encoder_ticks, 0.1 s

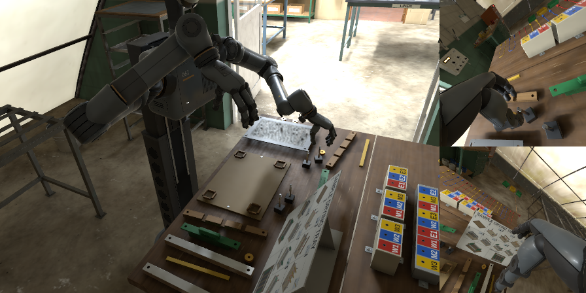R joints 47 85 -5 133 86 -98 56, 476 -247 495, 0 0 -100, 100 0 0, 96, tips 17 -13 122, 29 106 123, 6 107 125, -18 107 121. L joints 11 61 -38 121 16 -80 86, 517 301 106, 0 0 -100, -84 -54 0, 43, tips 17 -18 124, 26 -77 124, 6 -76 125, -15 -77 121. Torso joints 737. Base. Camera 920 -827 893, -54 62 -57, 78 62 -6
2582,3020,1987,3556,3029,937,2684,96,17,-13,122,29,106,123,6,107,125,-18,107,121,2174,2745,1614,3423,2229,1134,3026,43,17,-18,124,26,-77,124,6,-76,125,-15,-77,121,737,0,0,2048

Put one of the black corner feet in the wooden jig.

2582,3020,1986,3556,3030,937,2684,96,17,-13,122,29,106,124,6,107,125,-18,107,121,2168,2736,1605,3410,2214,1147,3029,43,17,-17,124,26,-76,125,6,-77,125,-15,-77,121,737,0,0,2048
